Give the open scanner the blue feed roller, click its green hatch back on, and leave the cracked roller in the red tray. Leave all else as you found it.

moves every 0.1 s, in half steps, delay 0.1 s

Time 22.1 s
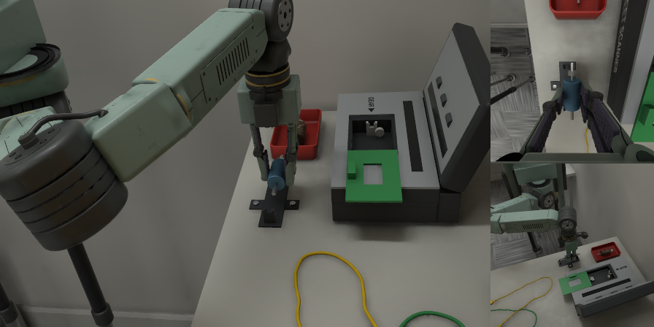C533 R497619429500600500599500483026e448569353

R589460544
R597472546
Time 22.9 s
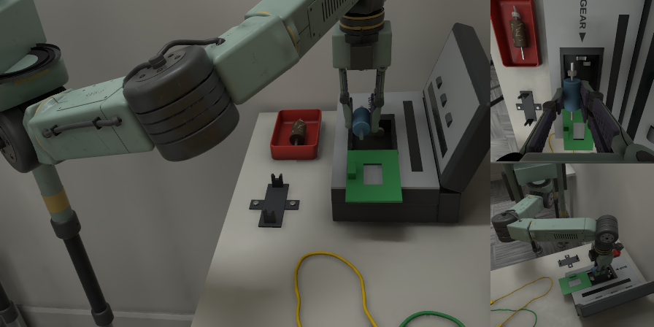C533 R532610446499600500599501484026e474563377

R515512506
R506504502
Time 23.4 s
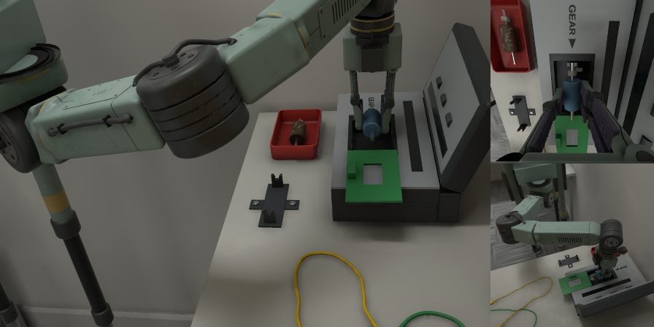C533 R535612447500600500599500484026e477564380

R500532500
R500536500
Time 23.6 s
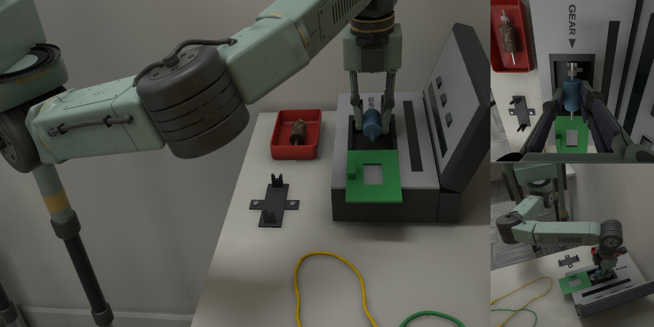C533 R535613447500600500599500484026e477565379

R500528500
R498518499
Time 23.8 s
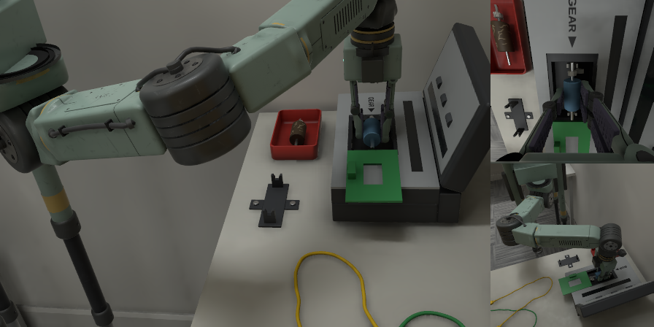C533 R535617447500600500599500484026e477567379

R500510500500500500510
R500504500500500500507
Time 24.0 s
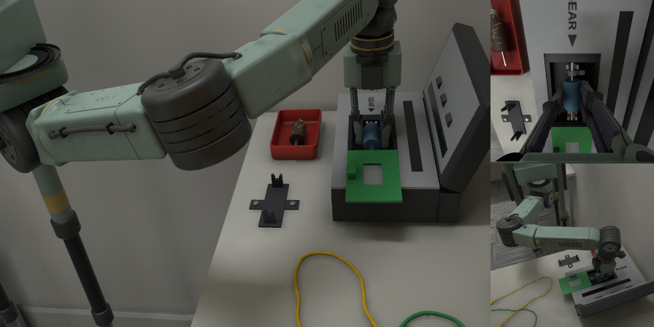C533 R535619447500600500599500484026e477568379

hold
hold
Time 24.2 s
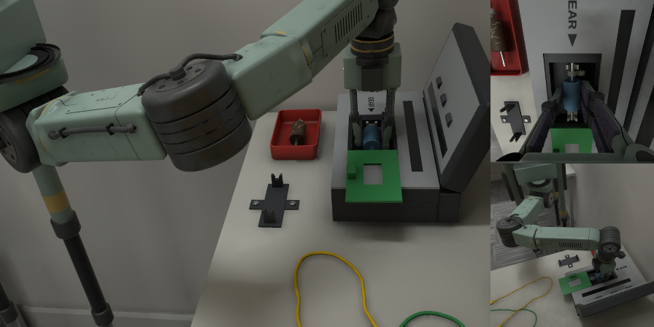C533 R535620447500600500599500484032e478568379

hold
hold
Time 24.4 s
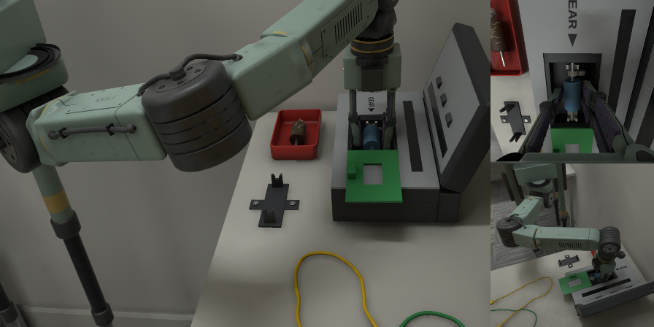C533 R535620447500600500599500484034e477568378

R500488500
R500474500
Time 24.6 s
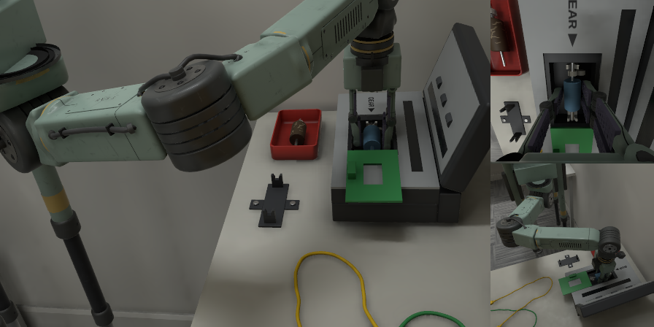C533 R535620447500600500599500484033e477568378

R500462500
R497458495500500500493
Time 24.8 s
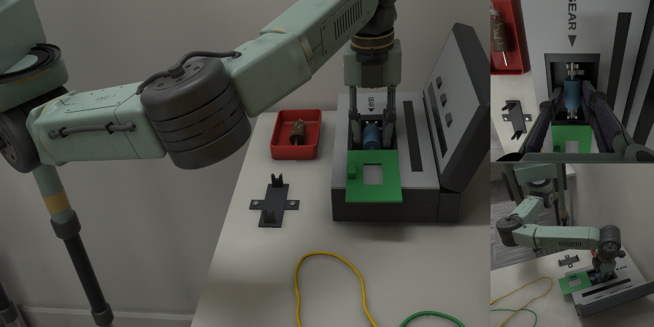C533 R535617447500600500599500484034e477567379

R488460470
R476464439
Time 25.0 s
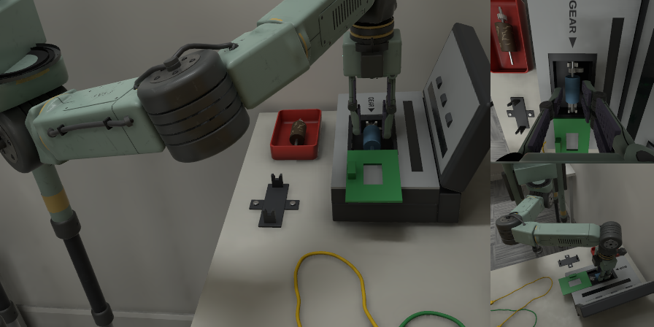C533 R535613447500600500599500484033e477565379

R464476415e447502437
R460486406
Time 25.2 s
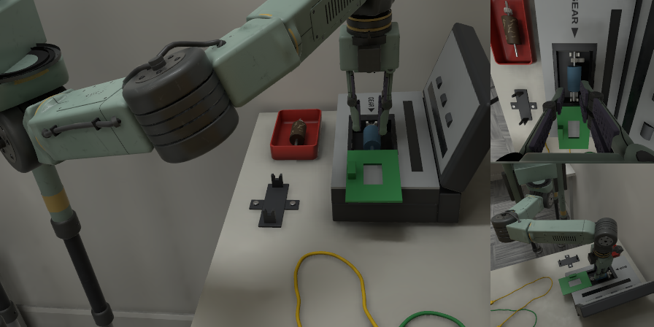C533 R533609441500600500599500484027e473563375

R461496410
R467500426
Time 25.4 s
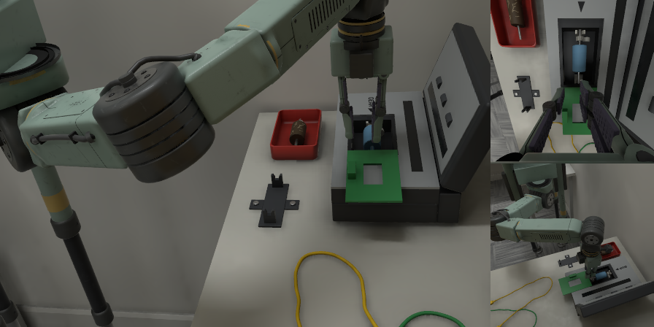C533 R528608431500600500599500484027e466564368

R477504448
R486506463
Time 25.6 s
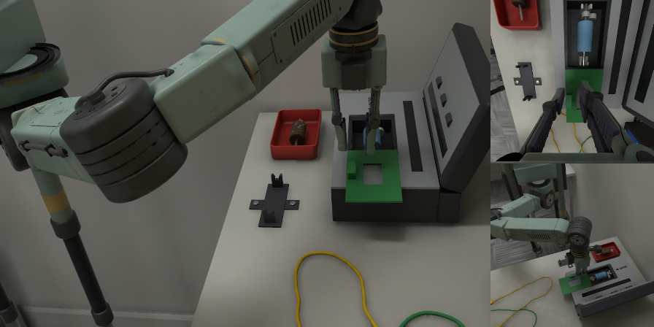C533 R525608424501600500599500484027e461565362

R493506481
hold
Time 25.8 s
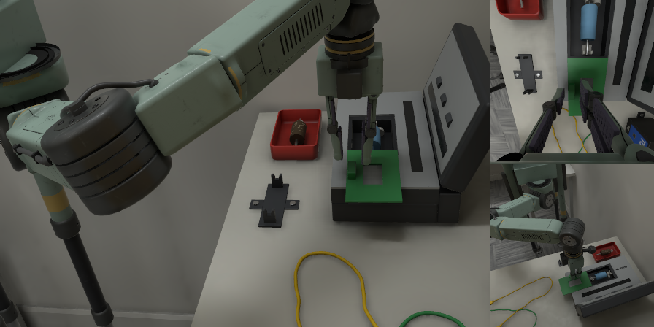C533 R523608419500600500599500484027e457566360

hold
hold
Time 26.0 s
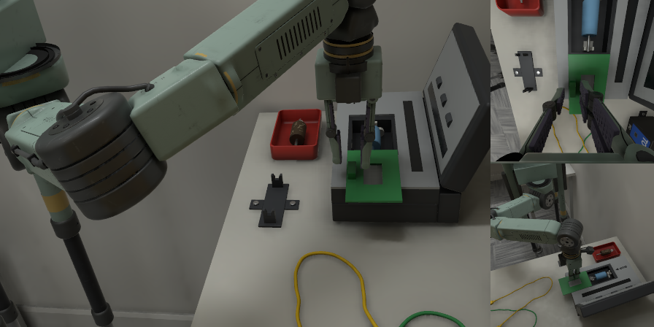C533 R523609419500600500599500484027e457566359

R500510500
R500520500
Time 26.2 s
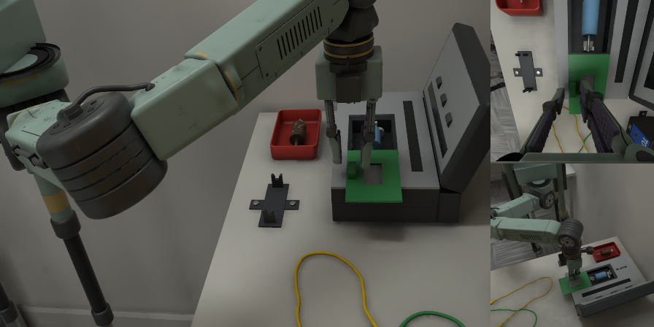C533 R523609419500600500599500484027e457566359

R502524501500498500500
R502520501
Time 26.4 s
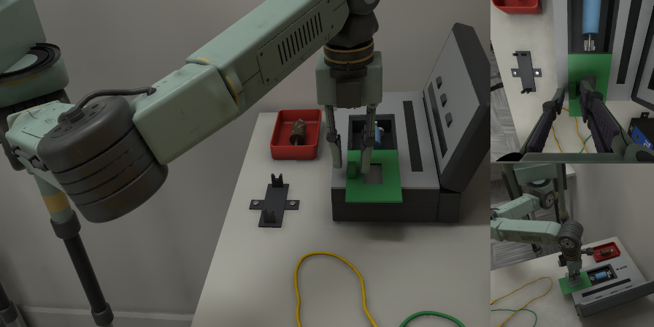C533 R523611419500600500599500484027e457567359

R500512500500500500500
R499508498
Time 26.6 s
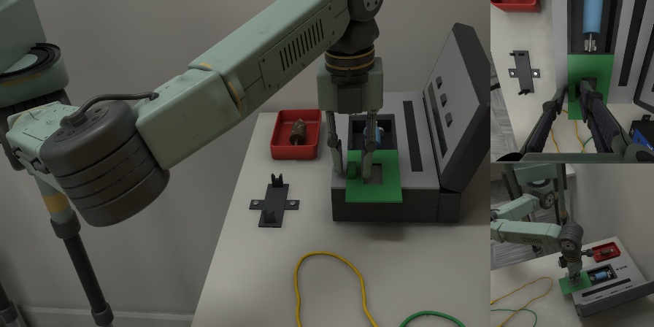C533 R523613419500600500599500484027e457568359

hold
R500502500
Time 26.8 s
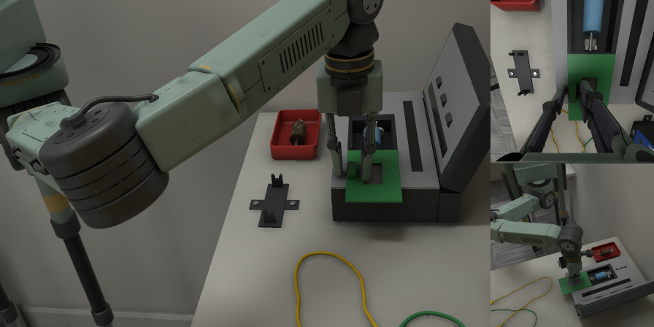C533 R523614418500600500599500484026e457568359

R502500501500500500473
hold
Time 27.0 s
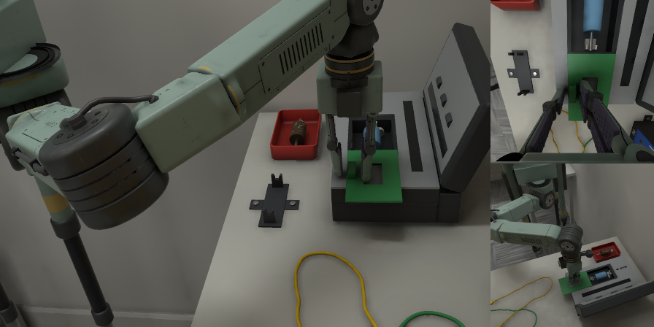C533 R523614418500600500599500484026e457568358

R500500500
hold
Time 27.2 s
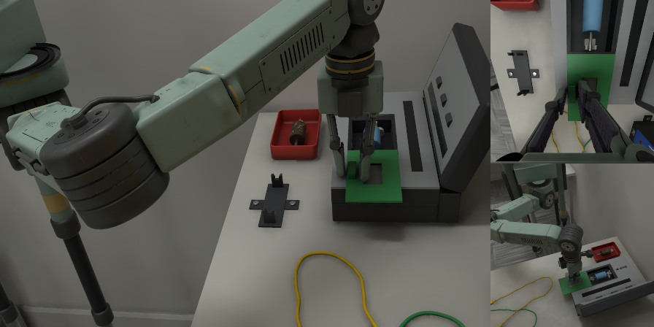C533 R523614418500600500599500484017e457568359

hold
hold
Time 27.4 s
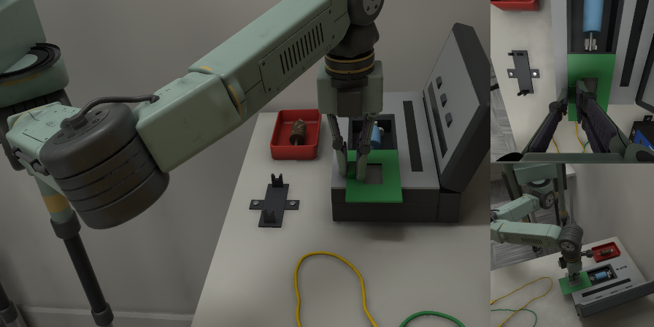C533 R523614418500600500599500484012e457568359

hold
hold
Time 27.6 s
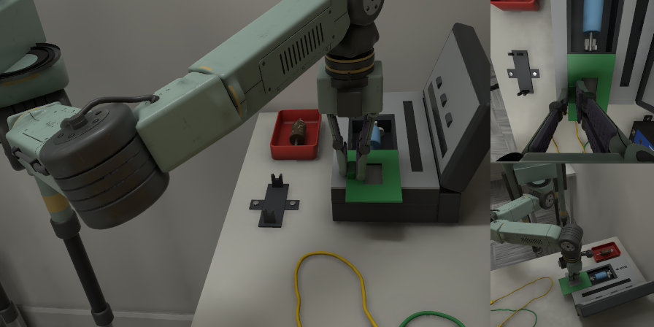C533 R523614418500600500599500484011e457568359

hold
hold
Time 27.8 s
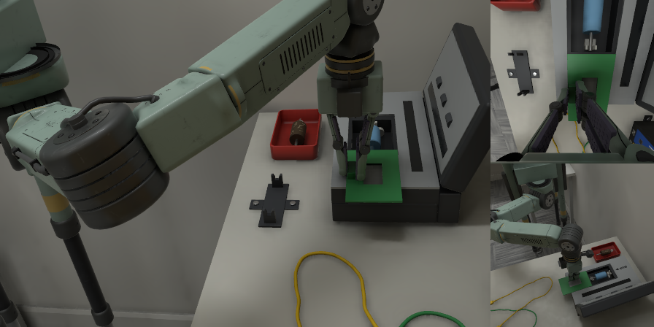C533 R523614418500600500599500484011e457568359

R500490500
R501482504
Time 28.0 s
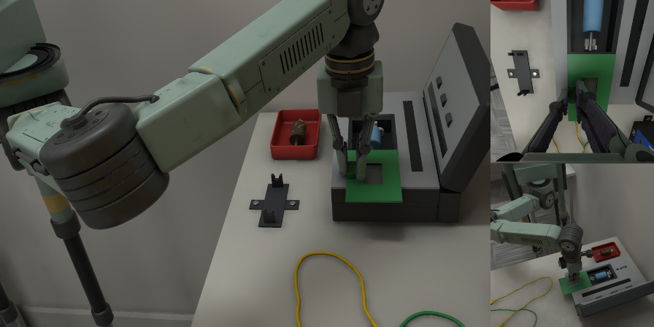C533 R523614418500600500599500484011e457568359

R503482520
R506488537
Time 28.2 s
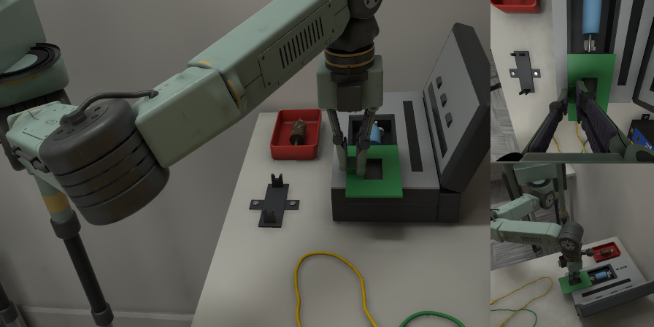C533 R523611419500600500599500484011e457567359

R510494561
R512496574
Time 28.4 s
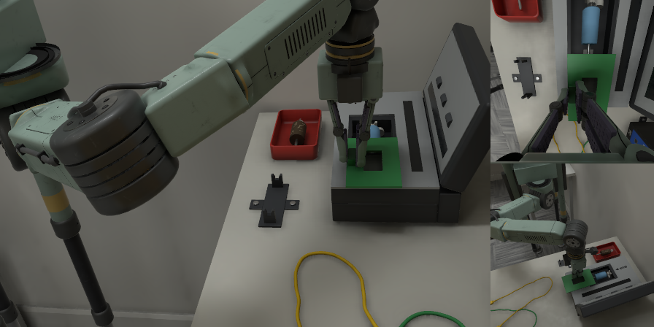C533 R524610424500600500599500484011e460566361

R514500581
R514502583
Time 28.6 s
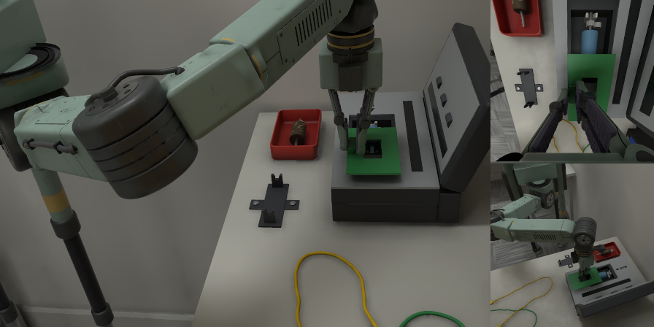C533 R525610432500600500599500484011e464565365

R512506574
R510508559
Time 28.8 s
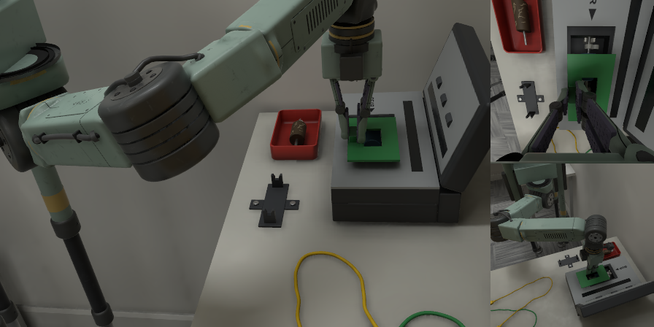C533 R527611440500600500599500484011e469564370

R507510541
R505510526
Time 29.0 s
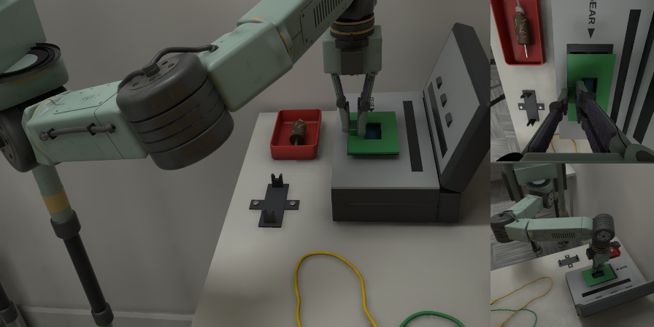C533 R528612446500600500599500484011e473564375

R502506513
hold
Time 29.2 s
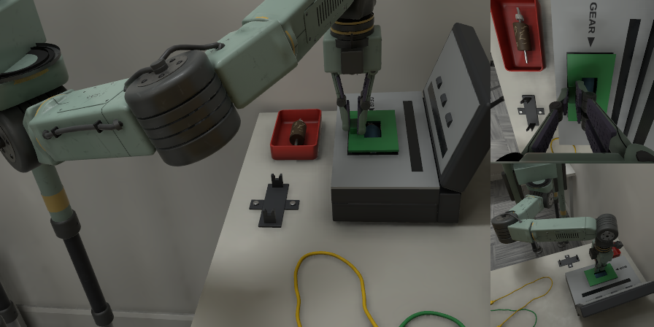C533 R528613448500600500599500484011e475564376

hold
hold
R498502499
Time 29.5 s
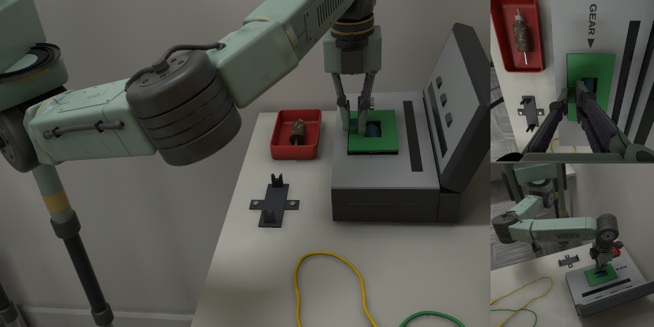C533 R528613449500600500599500484011e475564377

R498506499
R498508499
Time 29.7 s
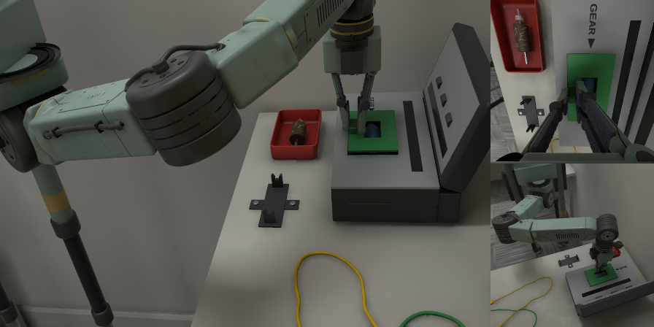C533 R528613449500600500599500484011e475565377

R500510500
hold
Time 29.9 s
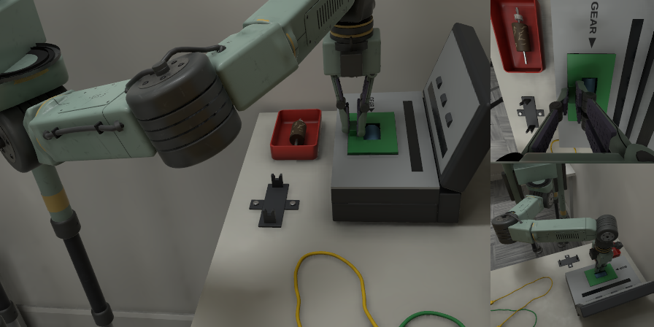C533 R528614448500600500599500484011e475565376

hold
hold
